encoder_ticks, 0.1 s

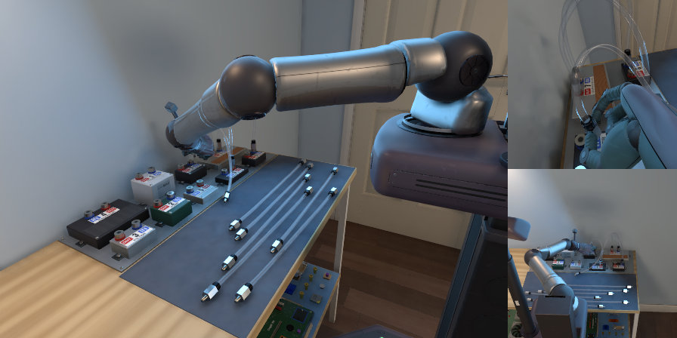R joints -36 93 -63 62 11 37 151, 744 -85 91, 69 -26 -68, -35 -94 0, 5, tips 17 33 106, 20 61 109, 7 46 61, -10 44 55, -22 42 51. Torso joints 755. Base. Camera 85 650 451, 46 -79 -40, -87 -49 -3
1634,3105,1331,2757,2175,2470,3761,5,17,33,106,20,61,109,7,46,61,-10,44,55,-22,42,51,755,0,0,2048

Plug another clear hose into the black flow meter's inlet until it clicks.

1634,3105,1331,2758,2175,2470,3761,0,17,43,99,21,47,101,7,46,61,-10,44,55,-22,42,50,755,0,0,2048
